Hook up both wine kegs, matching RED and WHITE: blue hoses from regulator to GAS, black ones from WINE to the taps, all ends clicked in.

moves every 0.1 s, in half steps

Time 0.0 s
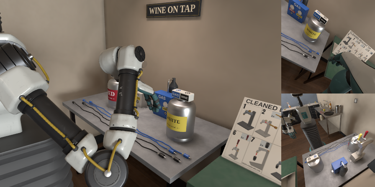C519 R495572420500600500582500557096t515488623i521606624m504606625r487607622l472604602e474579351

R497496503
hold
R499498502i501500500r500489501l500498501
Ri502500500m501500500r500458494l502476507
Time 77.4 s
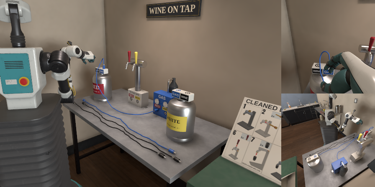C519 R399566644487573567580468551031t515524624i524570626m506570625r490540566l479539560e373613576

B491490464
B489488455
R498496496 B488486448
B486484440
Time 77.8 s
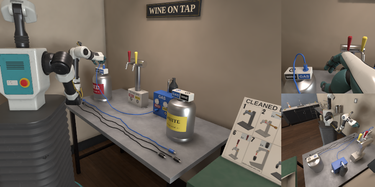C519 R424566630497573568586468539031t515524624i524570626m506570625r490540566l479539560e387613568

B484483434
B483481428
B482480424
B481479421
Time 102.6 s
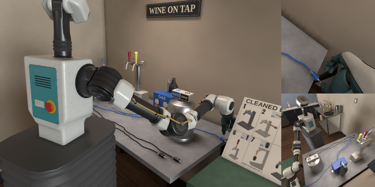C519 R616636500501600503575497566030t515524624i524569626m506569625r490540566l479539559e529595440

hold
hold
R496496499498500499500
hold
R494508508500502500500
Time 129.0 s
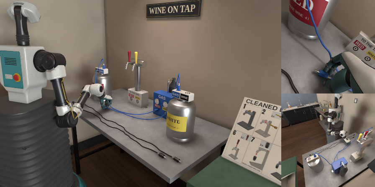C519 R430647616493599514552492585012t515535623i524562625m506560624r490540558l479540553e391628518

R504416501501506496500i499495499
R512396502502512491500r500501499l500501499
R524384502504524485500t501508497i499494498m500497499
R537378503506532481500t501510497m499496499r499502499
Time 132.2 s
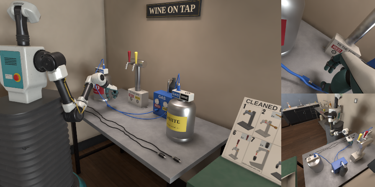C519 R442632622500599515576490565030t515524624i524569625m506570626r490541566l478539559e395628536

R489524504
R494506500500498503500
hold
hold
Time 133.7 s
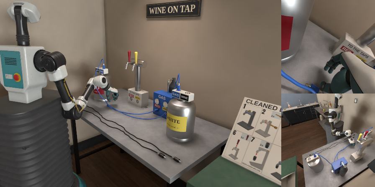C519 R442641632498599514576492564029t515524624i524568625m506569626r490541566l478539559e390628545

R492526501
R483516489
R476506479
R473500477
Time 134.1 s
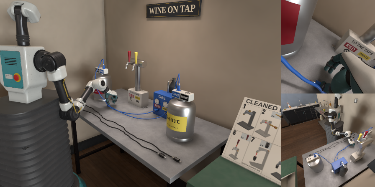C519 R439645631498599515576492564029t515524624i524568625m506569626r490541566l478539559e386629542

R475498476
R486504483
R496512489
R500516494
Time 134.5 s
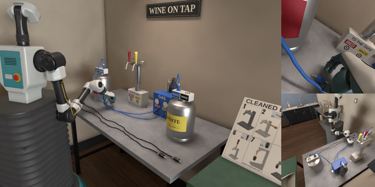C519 R436646627498599515576492564029t515524624i524568625m506569626r490541566l479539559e383629538

R500516497
R500514500t500501500
R500510500
R498504499
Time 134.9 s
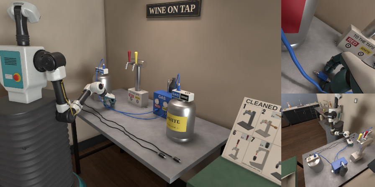C519 R437650627498599515576492564029t515525624i524568625m506569626r490541566l478539559e383629537

hold
R498500499
hold
R498500499500502500500i500499500m500499500
R495500496500510500500t500504499i500498500m500497499r500500499
R491500495500516500500t500510498i500495499m500495498r500500497l500500498
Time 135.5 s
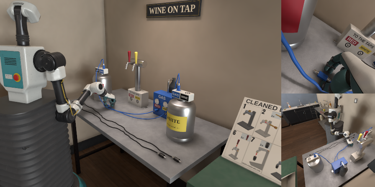C519 R437650627498599515578492562027t516526624i524568625m506568625r490541566l479539559e382629537

R491498495500514500500t501515496i499493498m500492497l501500497
Rt501513497i499494498r500500497
Ri499495499m500495499r500500497l501501498
Rt501507498l501501498
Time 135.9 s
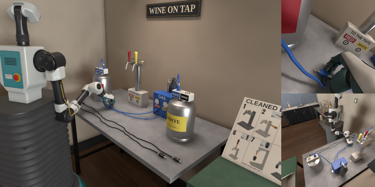C519 R436650626499599515582492557011t516536622i523564624m506561623r490540562l479540556e379630538

Ri500494499m500496499r500500497l500500498
Rt501508498i500494499m500496499l500500498
Rr500501497l500500498
Rt500509497i499493498m500496499l500501498
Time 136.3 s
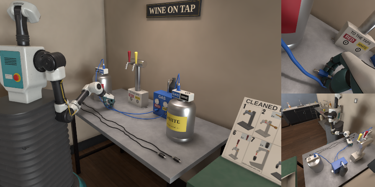C519 R436650626499599515582492557011t516536623i524563625m506560624r490541559l479540554e379630538

Rt501510497m500495499r500501497l500501498
R498494499r500501498l500501498
R498478499
R497456500
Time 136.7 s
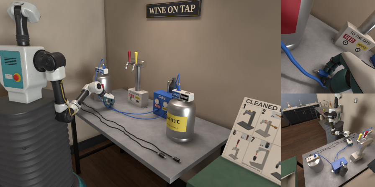C519 R436649626499599515582492557010t516536623i524563625m507560624r490542557l478541551e380629538

R496432502503500500500t501511497i499493498m499495498r499501499
R493416505506498502500
R485406508515498510500
R478402513523498517500
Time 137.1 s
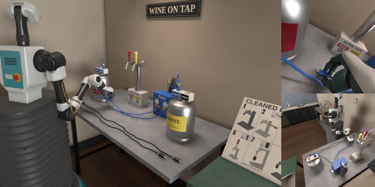C519 R435633627496598521582491557010t516536623i524562625m506560624r489543556l478541551e382629544

R474404515526498519500
R474404518527498518500
R474412518525498516500
R476420516524498515500
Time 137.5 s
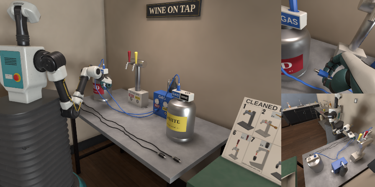C519 R429614632483591538582491557010t516536623i524562625m506560624r489543556l478541551e386627549

R480432514519498511500
R485444511515498507500
R489468507509498505500
hold
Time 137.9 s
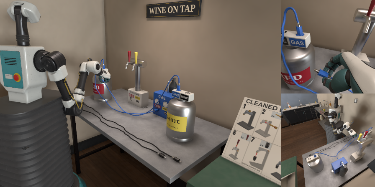C519 R426603634477585548582490557010t516536623i524562625m506560624r489543556l478541551e389626554

hold
hold
hold
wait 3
R511474483493502489500
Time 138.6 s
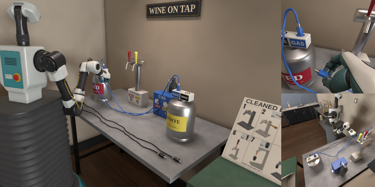C519 R426603634477585548582490557010t516536623i524562625m506560624r489543556l478541551e389626553

R527450468487506476500
R542430454483514465500
R547420448480520459500
R548412441481526458500
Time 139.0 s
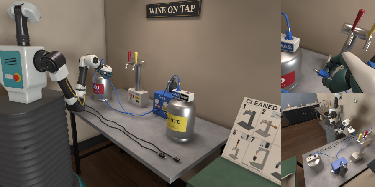C519 R435591626501592539583478551010t516536623i524562625m506560624r489543556l478541551e391621564

R542412436484532457500
R531416429484536460500
R523418423483540465500
R523420417483544465500
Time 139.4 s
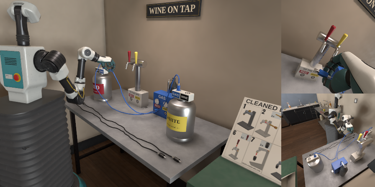C519 R444574611534591524585459534010t516536623i524562625m506560624r489543556l478541551e387614579

R527422415483544465500
R535426419486542464500
R545430423487540463500
R554442427484540460500
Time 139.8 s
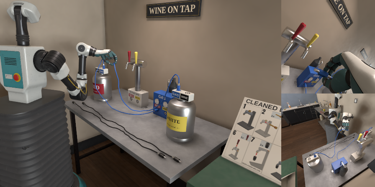C519 R453558593560580501579440513010t516536623i524562625m506560624r489543556l478541551e394610582

R561454434483538462500
R565466439480536462500
R568472442480536462500
R569480446478536461500
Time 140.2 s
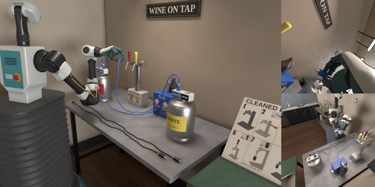C519 R468550579576559473562422503010t516536623i524562625m506560624r489543556l478541551e417613562

R572488449480536462500
R580510452480534465500
R584534456483532470500
R582562465488524480500
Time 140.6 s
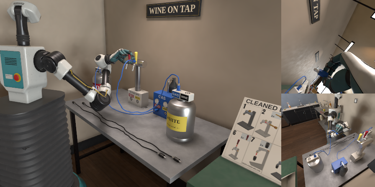C519 R485552568578534447541409502010t516536623i524563625m506559624r489543556l478541551e439603529

R576584473495518490500
R568598476503512500500
R562600476509508505500
R559604474517506511500
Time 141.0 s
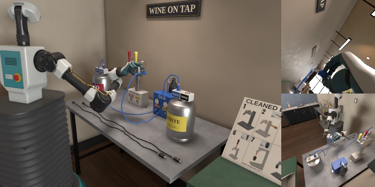C519 R501572563573531439538408498010t516536623i524563625m506559624r489543556l478541551e440600517

R555604473522506514500
R550606475530506517500
R545608478536506520500
R535606483543508521500
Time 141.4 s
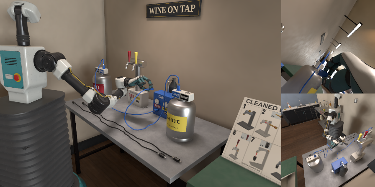C519 R512596557565552445549415479010t516536623i524563625m506559624r489543556l478541551e438602516

R527604489546510523500
R522596495549510523500
R520590498549512523500
R518584500547514524500
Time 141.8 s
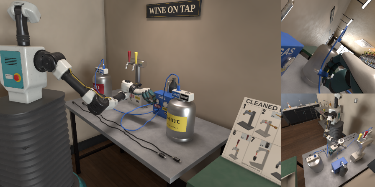C519 R517616556553575460557434452010t516536623i524563625m506559624r489543556l478541551e437604519

R516580500546514523500
R513568500540512518500
R511556499534510516500
R508540499525510514500
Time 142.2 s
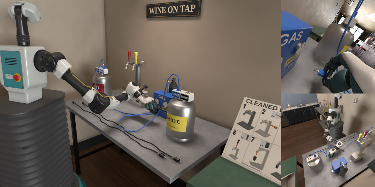C519 R521635557536592483560464428010t516536623i524563625m506559624r489543556l478541551e439602519

R506530500519508511500
R503514500512504505500
R498502499504500501500
hold
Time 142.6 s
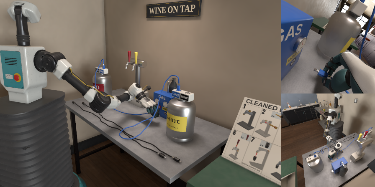C519 R521640558530595491559474423010t516536623i524563625m506559624r489543556l478541551e440601519

hold
hold
hold
R500494500
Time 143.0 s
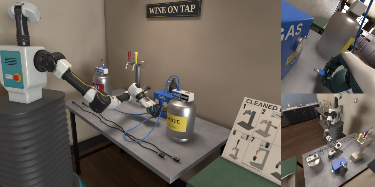C519 R521640558530595491559474423010t516536623i524562625m506559624r489543556l478541551e440601519

hold
hold
hold
R514500512500498500500
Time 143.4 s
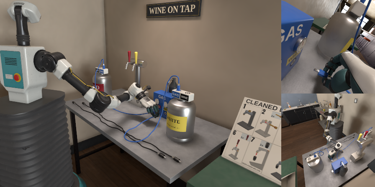C519 R522640558530595491559474423010t516536623i524562625m506559624r489543556l478541551e440601519

R532504524
R538506532500496500500
R534502531501496498500
R527498523
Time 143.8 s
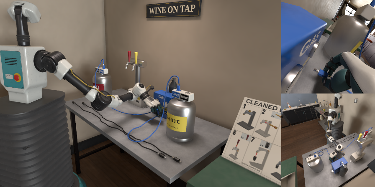C519 R529641564530595492561474425010t516536623i524562625m506559624r489543556l478541551e439603531

R520496517
R511496512
R505496507
R505496504
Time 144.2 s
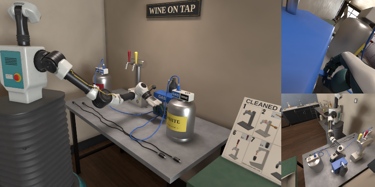C519 R532642567531595492561474425010t516536623i524562625m506559624r489543556l478541551e439602538

R505496504
R503496505
R503494505
R502496504
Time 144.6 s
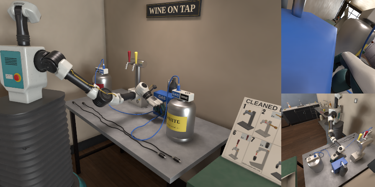C519 R534642568531595492561474425010t516536623i524562625m506559624r489543556l478541551e439602541

R502496504
R500496503
hold
hold
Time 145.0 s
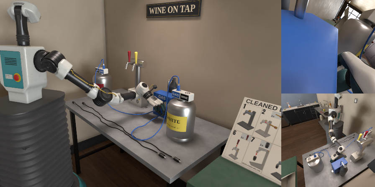C519 R534642568531595492560474425010t515536623i524562625m506559624r489543556l478541551e439602542

R500496506t502519493i498489497m500491496
R502496510t503523490i498486496m500489495
R505494512t503524490
R507494514
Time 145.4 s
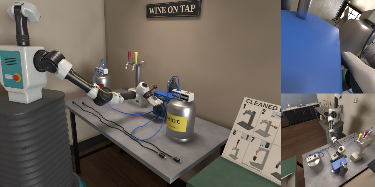C519 R535642569530595492560474424009t514537623i523562625m506559624r489543556l478541551e439601544

R508496515i498486495m499488495
R505498512i498485495
hold
hold
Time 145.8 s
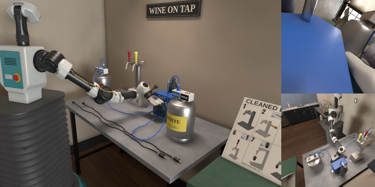C519 R536642570530595491560474424009t514537623i523562625m505559625r489543556l478541551e439600546

R504496514
R507496519
R507496522
R508496525
